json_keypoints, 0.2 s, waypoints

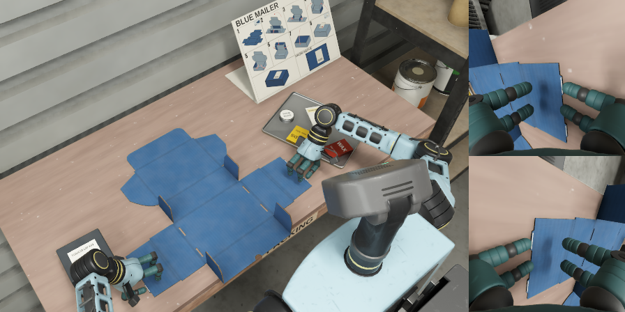R 449 -264 11, -11 54 -83, -16 82 55, 38, tips 19 -27 111, 19 27 111, -19 27 111, -19 -27 111. L 444 266 11, -10 -55 -83, 15 82 -55, 37, tips 19 27 111, 19 -26 111, -19 -26 111, -19 27 111. Base. Camera -116 428 1193, 50 -39 -78, -62 -79 0
{"right": {"points": [461.9, -329.0, 110.9, 453.2, -287.9, -5.2, 444.1, -240.6, 26.6], "thumb": [18.6, -26.9, 111.3], "index": [18.6, 27.1, 111.4], "middle": [-18.6, 27.1, 111.4], "ring": [-18.6, -26.9, 111.1]}, "left": {"points": [455.4, 331.3, 110.9, 448.1, 289.2, -4.9, 439.5, 242.5, 26.7], "thumb": [18.6, 26.8, 111.2], "index": [18.6, -26.4, 110.9], "middle": [-18.6, -26.4, 110.9], "ring": [-18.6, 27.0, 111.3]}, "base": [0.0, 0.0, 0.000]}

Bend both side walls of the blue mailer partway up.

{"right": {"points": [461.5, -326.8, 112.5, 452.7, -285.2, -3.5, 443.1, -237.7, 28.9], "thumb": [18.6, -27.5, 111.2], "index": [18.6, 27.3, 111.3], "middle": [-18.6, 27.3, 111.3], "ring": [-18.6, -27.9, 111.6]}, "left": {"points": [455.4, 328.1, 111.3, 447.6, 285.5, -4.3, 438.7, 238.6, 27.9], "thumb": [18.6, 27.4, 111.7], "index": [18.6, -26.6, 111.0], "middle": [-18.6, -26.7, 111.0], "ring": [-18.6, 28.1, 111.7]}, "base": [0.2, 0.0, 0.000]}
